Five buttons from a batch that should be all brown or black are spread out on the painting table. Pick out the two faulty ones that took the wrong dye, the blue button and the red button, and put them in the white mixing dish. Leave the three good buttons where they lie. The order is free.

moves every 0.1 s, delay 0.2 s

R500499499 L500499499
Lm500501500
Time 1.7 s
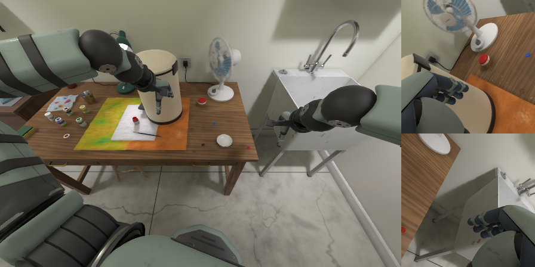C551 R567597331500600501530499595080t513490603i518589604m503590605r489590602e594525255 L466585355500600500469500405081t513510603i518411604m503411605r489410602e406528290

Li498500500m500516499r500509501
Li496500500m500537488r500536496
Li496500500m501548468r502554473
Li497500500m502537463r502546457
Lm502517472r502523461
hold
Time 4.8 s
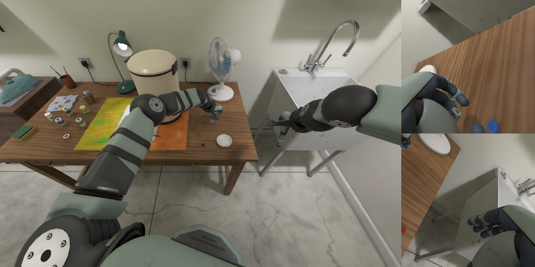C551 R567597331500600501530500595080t513490603i518589604m503590605r489590602e594525254 L519643392500600500432500427016t514480590i514441591m505464562r492466556e463565322

hold
hold
L499498499
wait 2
L499499498
L498505499
L498514500
L497521500
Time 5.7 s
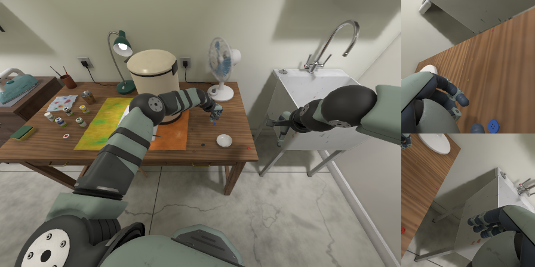C551 R567597331500600500530500595080t513490603i518589604m503590605r489590602e594525254 L519642392500600500432500427016t514480590i514441591m505464562r492466556e463565322

L497522500
L498518500
L499513499
L499508498
L500505499
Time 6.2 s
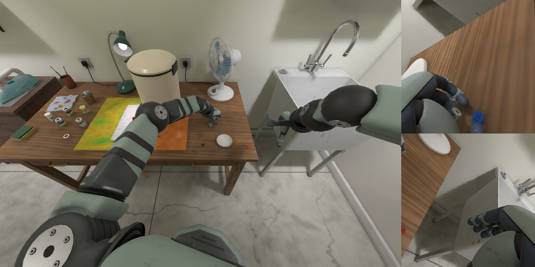C551 R567597331500600500530500595080t513490603i518589604m503590605r489590602e594525254 L518653393500600500432500427016t514480590i514441591m505464562r492466556e464572322

L500503499
L500503498
Li500500501
hold
hold
L498502499t501498500i500501501
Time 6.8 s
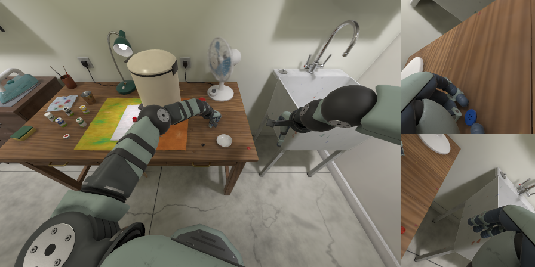C551 R567597331500600501530500595080t513490603i518589604m503590605r489590602e594525255 L518655393500600501432500427015t514480590i514441591m505464562r492466556e465575322

L498501499t501495500i501504501
L497501500i500504501
L497501500499500500500i500504500
Lt500498500i500505500
L498501498
Lt500498500i501504501
Lt500501500i500500501
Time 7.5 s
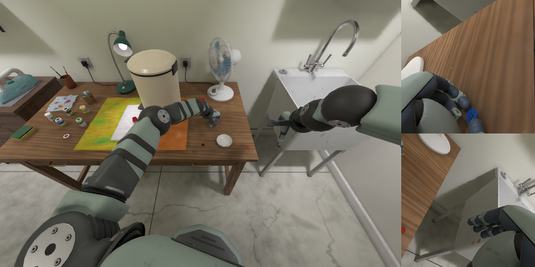C551 R567597331500600500530500595080t513490603i518589604m503590605r489590602e594525255 L518655394500600500432500427007t515475590i515447591m505464562r492466556e465575322

Lt500499499i500502499m500500499r500500499
Lt500498498i500503498m500500497r500500497
hold
Lt500496499i500504499m500500497
Lt500497499m500500497r500500498
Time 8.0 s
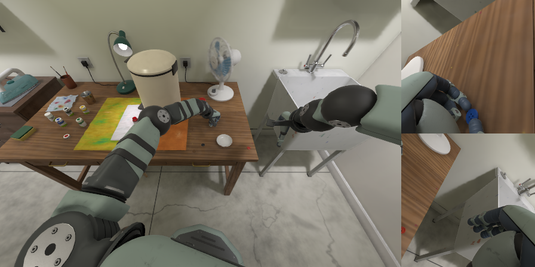C551 R567597331500600501530500595080t513490603i518589604m503590605r489590602e594525255 L518655393500600500432500427007t515475590i515448591m505464560r492466554e465575322

Lr500500498
Lm500500497r500500498
L499499499
L499497498i501504499m500500498r500500498
L499494497
L500488496
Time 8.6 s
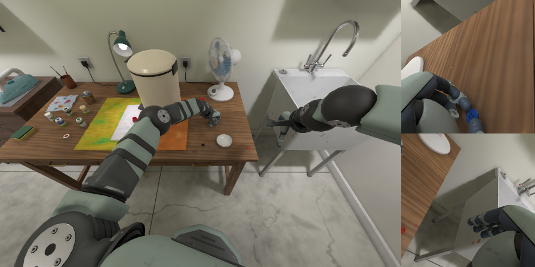C551 R567597331500600501530500595080t513490603i518589604m503590605r489590602e594525255 L518655393500600500432500427007t515475590i515448591m505464556r492466551e465575322

L501482493
L503479485m500499499r500499499
L505480476
L508486467
L510493460
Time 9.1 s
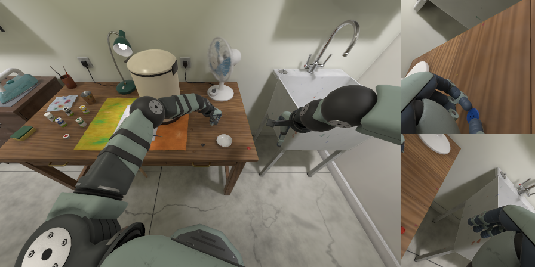C551 R567597331500600500530500595080t513490603i518589604m503590605r489590602e594525254 L519647389500600500432500427007t515475590i515448592m505463554r492466549e462568323

R500500499 L511498457
L511499458
L510500462
L509501468
L506502476500500501500
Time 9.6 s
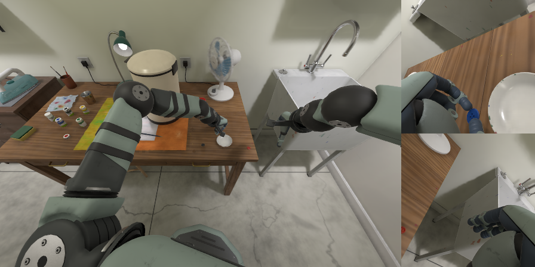C551 R567597331500600500530500595080t513490603i518589604m503590605r489590602e594525254 L524645369500600500432500427007t515475590i515448592m505463554r492465549e457556322

L504501484e502501500
L502500491
hold
hold
L500500500
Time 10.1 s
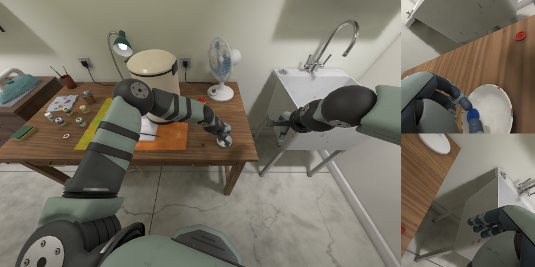C551 R567597331500600500530500595080t513490603i518589604m503590605r489590602e594525255 L527646360500600500432500427007t515475590i515448592m505463554r492465549e458554321

L501501503
L502503505500500499500
L501506504
L500510501
L500509500
L500506500
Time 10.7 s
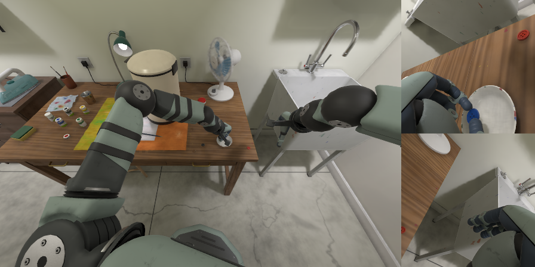C551 R567597331500600500530500595080t513490603i518589604m503590605r489590602e594525254 L528647361500600500432500427007t515475590i515448592m505463554r492465549e458556321

hold
hold
hold
Lt500498500i500502499
Lt500499500i500501500
Lt500501500i500499500
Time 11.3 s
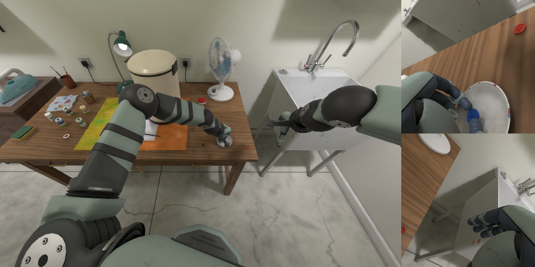C551 R567597331500600501530500595080t513490603i518589604m503590605r489590602e594525254 L528650362500600500432500427007t515475590i515448592m505463554r492465549e459558322

hold
Lt500502500i500498500
Lt500501500i500497500m500501503r500501503
Lt500499500i499498500m500500505r500501505
Lt500499500m500500505
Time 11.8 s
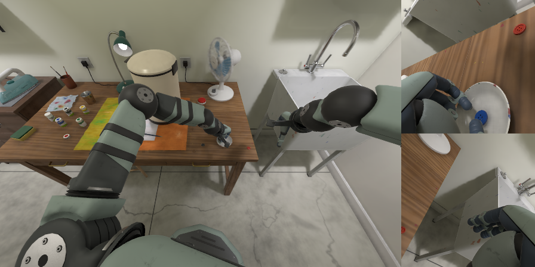C551 R567597331500600501530500595080t513490603i518589604m503590605r489590602e594525254 L528650362500600500432500427008t515476590i515448592m505463554r492465549e459558322

L500496499500501500500t500503500i499496500m500500505r500500504
L501489498500503500500
L506481497500506500500m500500503
L515476494500509500500r500500501
L526478490500510500500m500500501
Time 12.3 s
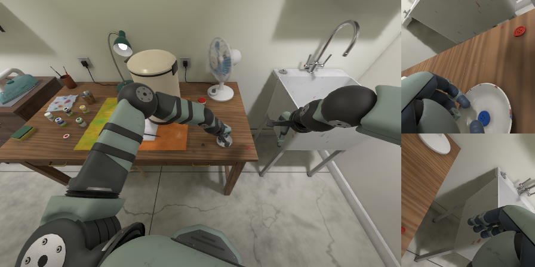C551 R567597331500600500530500595080t513490603i518589604m503590605r489590602e594525254 L528648361500600500431500428012t514478590i514443592m505463561r492466554e459557321

L536484486500510500500
L543493483500510500500
L546500483500511500500
L541507484500511500500
L533513487501511500500
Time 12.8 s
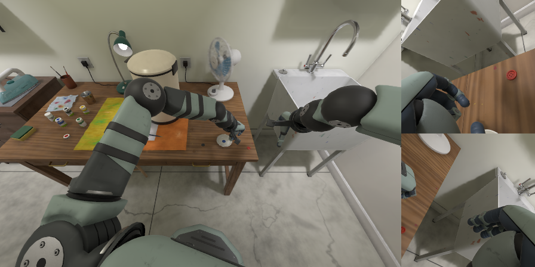C551 R567597331500600501530500595080t513490603i518589604m503590605r489590602e594525255 L543640356500600500419500441014t514479590i514442592m505463562r492466555e468553319

L522516491501509500500
L511516495500506500500
L503511498500504499500
L500506499
hold
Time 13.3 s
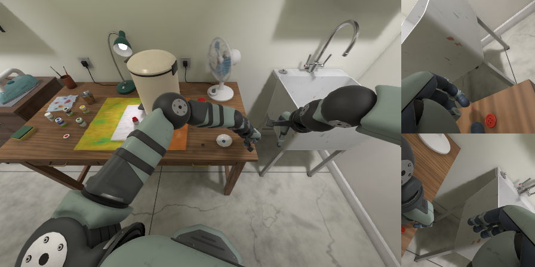C551 R567597331500600501530500595080t513490603i518589604m503590605r489590602e594525255 L558646351499600500410500456014t515479590i514442592m505463562r492466555e480561316

hold
hold
L498503500
L498511501
L498515501
L499512500
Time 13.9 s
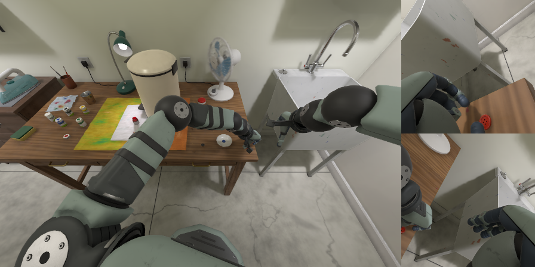C551 R567597331500600501530500595080t513490603i518589604m503590605r489590602e594525255 L558648351500600500410500457014t515479590i514442592m505463562r492466555e481562316

L500508499500500500500
L500505499
L499504499
L499503500
hold
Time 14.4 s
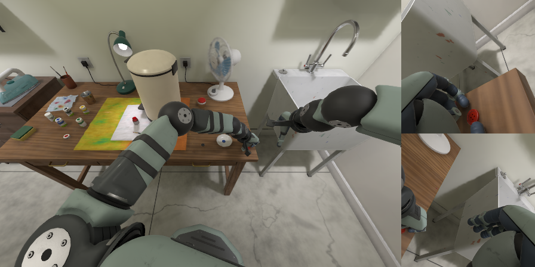C551 R567597331500600501530500595080t513490603i518589604m503590605r489590602e594525255 L558654351500600500410500457014t515479590i514442592m505463562r492466555e482567316

L498503499
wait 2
L498502499t500497500i500503501
L498501499t500495500i500504501
hold
Li500504500
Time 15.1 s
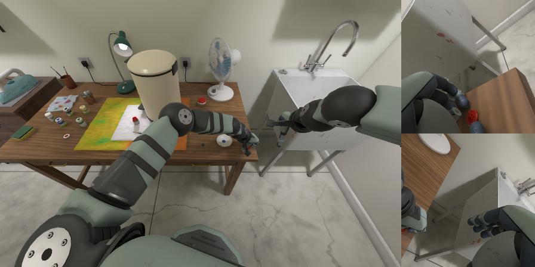C551 R567597331500600501530500595080t513490603i518589604m503590605r489590602e594525255 L559655352501600500410500457012t515478590i514443591m505463562r492466555e482567316

Lt500498500i500504500
Li500504501
L498500499t500502500i500500501
Lt500499499i500502499m500500498r500500499
L498501499t500498498m500500497r500500497
Lt501496499i501504499
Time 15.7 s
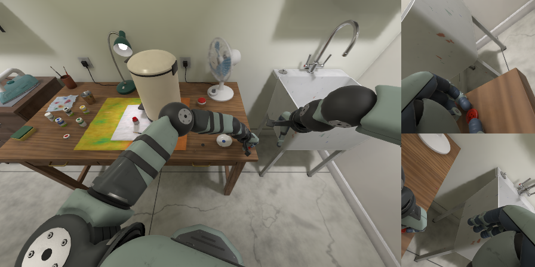C551 R567597331500600501530500595080t513490603i518589604m503590605r489590602e594525255 L559654351500600500410500457007t514475590i515448592m505463562r492466555e482567316

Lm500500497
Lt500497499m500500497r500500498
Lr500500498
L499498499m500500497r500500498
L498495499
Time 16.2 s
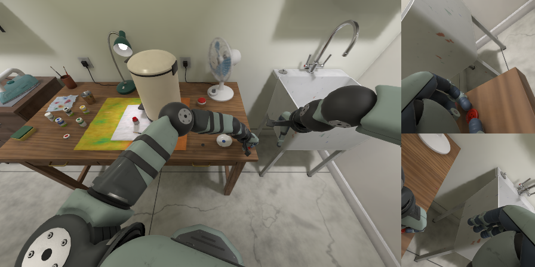C551 R567597331500600501530500595080t513490603i518589604m503590605r489590602e594525255 L558655351500600500410500457007t515475590i515448591m505463558r492466552e482567316

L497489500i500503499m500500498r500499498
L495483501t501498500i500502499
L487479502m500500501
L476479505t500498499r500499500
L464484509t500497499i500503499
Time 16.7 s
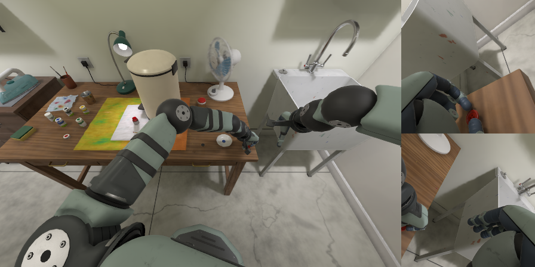C551 R567597331500600500530500595080t513490603i518589604m503590605r489590602e594525254 L557651351500600500410500457007t514475590i515448592m505463555r492465549e481564316

L455491511
L453497512500500501500t500496499
L458499510
L466501508i501504498
L475501506m500500499
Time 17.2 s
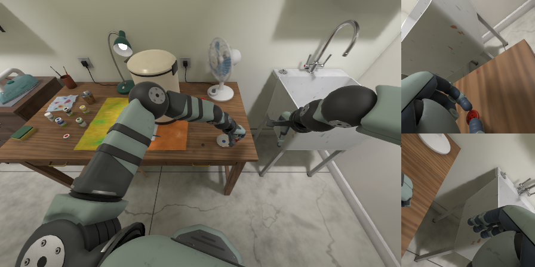C551 R567597331500600500530500595080t513490603i518589604m503590605r489590602e594525254 L539644356500600500410500457006t515475591i515449592m505463556r492465549e465555320

L484502503t500496498e487504503
hold
hold
hold
Lr500500499
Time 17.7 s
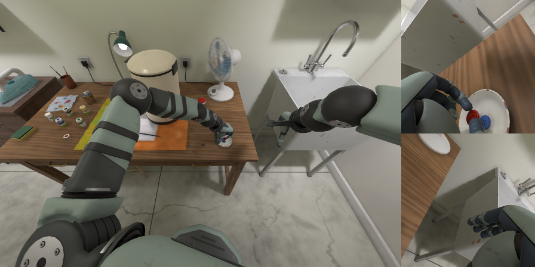C551 R567597331500600501530500595080t513490603i518589604m503590605r489590602e594525254 L528645359500600500410500457006t515475591i515449592m505463555r492465549e456554321

hold
L501500498m500499499
L504502495500500499500
L506505494
L504508496
L502509498
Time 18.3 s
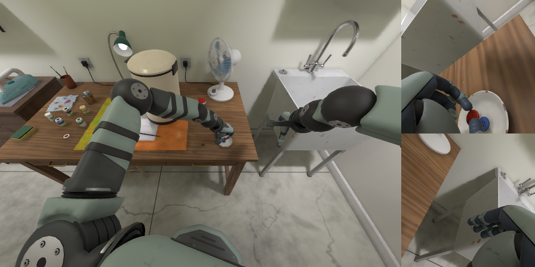C551 R567597331500600500530500595080t513490603i518589604m503590605r489590602e594525255 L529646358500600500410500457007t514475591i515449592m505462554r492465548e457554321

L500508499
L499504499
L499501499
hold
hold
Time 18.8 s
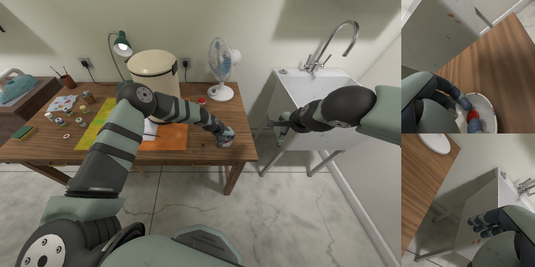C551 R567597331500600500530500595080t513490603i518589604m503590605r489590602e594525254 L530650357500600500410500457007t514475591i515449592m505462554r492465548e458557322

Lt500498499i500502499
Lt499500500i500501500
Lt500501500i500499500
hold
Lt500501500i500498500
Lm500501503r500501503
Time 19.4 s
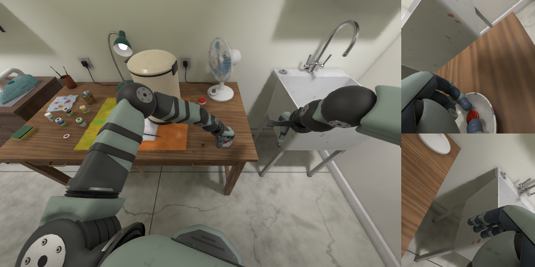C551 R567597331500600500530500595080t513490603i518589604m503590605r489590602e594525255 L530650357500600500410500457007t514475591i515449592m505462554r492465548e458557322

Lt500499500m500501505r500501504
Lt500499500m500501506r500501505
L500495500t500503500i499496500m500500505r500501504
L500486500t500507501i499493500
L498475499t499509501i498490500m500500502r500500502
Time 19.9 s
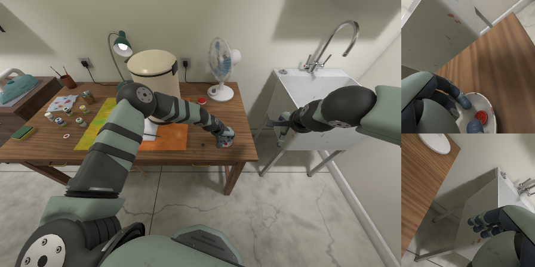C551 R567597331500600500530500595080t513490603i518589604m503590605r489590602e594525255 L530650357500600500410500457008t514475591i515447592m505463559r492466552e458557322

L496465497t499509501i499491500
L491457495t499506500
L485451492t500503499
L480452490t500501499
L478458489
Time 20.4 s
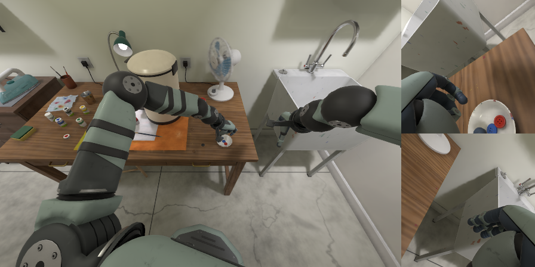C551 R567597331500600500530500595080t513490603i518589604m503590605r489590602e594525254 L528636356500600500410500457024t513486592i513435592m505463562r492466555e454547319

L482472491e479484490
L490487495e489495496
Le498501500
hold
hold
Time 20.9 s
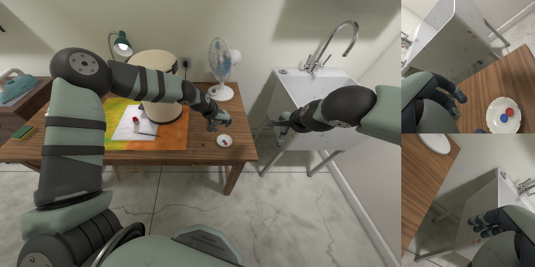C551 R567597331500600501530500595080t513490603i518589604m503590605r489590602e594525255 L520619353500600500410500457025t513487591i513435592m505463562r492466555e443535313

L500499499
hold
hold
hold
hold
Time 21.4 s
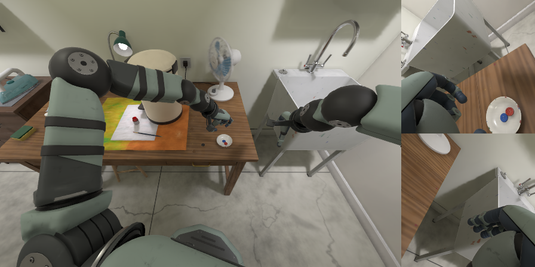C551 R567597331500600501530500595080t513490603i518589604m503590605r489590602e594525255 L520618353500600500410500457025t513487591i513435592m505463562r492466555e443535313

hold
hold
hold
hold
hold
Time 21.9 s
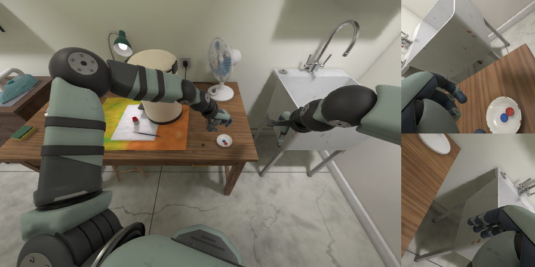C551 R567597331500600501530500595080t513490603i518589604m503590605r489590602e594525255 L520618353500600500410500457025t513487591i513435592m505463562r492466555e443535313

done
